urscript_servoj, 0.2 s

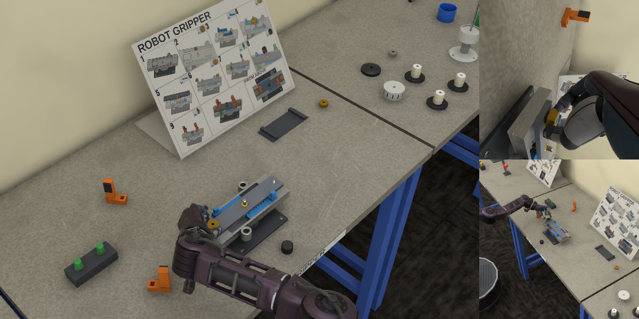R joints 71 20 -76 60 10 -65 13, 720 -189 75, 31 -75 -58, 92 39 0, 12, tips 12 22 104, 14 54 104, 6 38 52, -9 36 47, -18 35 43. Torso joints 645. Base. Camera -40 79 1046, 66 -29 -70, -40 -92 0
servoj([1.2336, 0.3468, -1.3260, 1.0478, 0.1696, -1.1313, 0.2222])
rq_move(218)
set_thumb([0.012, 0.022, 0.104])
set_index([0.014, 0.054, 0.104])
set_middle([0.006, 0.038, 0.052])
set_ring([-0.009, 0.036, 0.047])
set_little([-0.018, 0.035, 0.043])
set_torso([0.645])
set_base([0.000, 0.000, 0.0000])

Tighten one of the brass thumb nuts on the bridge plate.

servoj([1.2336, 0.3446, -1.3268, 1.0474, 0.1661, -1.1437, 0.2249])
rq_move(255)
set_thumb([0.014, 0.032, 0.101])
set_index([0.015, 0.045, 0.101])
set_middle([0.006, 0.038, 0.053])
set_ring([-0.009, 0.035, 0.047])
set_little([-0.018, 0.034, 0.043])
set_base([0.000, 0.000, 0.0005])
